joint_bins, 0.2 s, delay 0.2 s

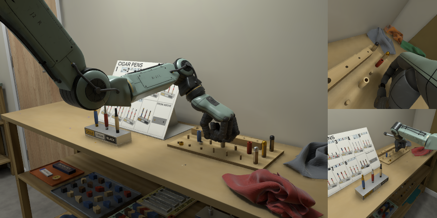R joints -19 26 69 -37 -86 77, 694 80 43, 2 -2 -100, 52 -85 2, 2, tips 23 39 128, 24 69 131, 8 52 79, -13 50 71. Torso joints 766. Camera 134 -702 414, 41 88 -26, 90 -43 -4

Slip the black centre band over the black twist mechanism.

118 114 156 133 127 108 0 128 128 128 128 128 128 128 128 128 128 128 128 128
